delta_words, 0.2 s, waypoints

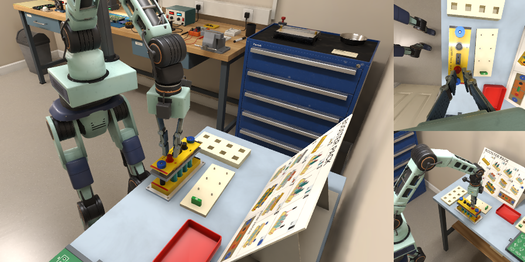R -60 502 650, 1 100 0, 97 0 -24, 18. Base. Camera 1488, 1 56 83, 100 -3 0

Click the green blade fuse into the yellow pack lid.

R right 18 down 2 near 22 ccw 19 close 2
